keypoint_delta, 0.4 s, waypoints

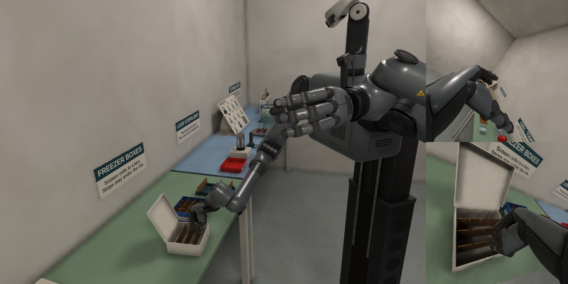R -111 699 961, -13 99 -7, -62 -3 78, 1, tips 17 34 123, 25 59 125, 6 43 74, -13 40 66. L 107 123 487, -98 17 7, 10 24 96, 96, tips 17 13 122, 29 -106 123, 6 -107 125, -18 -107 121. Camera 757, -2 33 94, 100 7 0

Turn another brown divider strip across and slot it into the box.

R535468542478496491473494499t500500500i500501499m500500500r500500501 L500500500500499501501499501
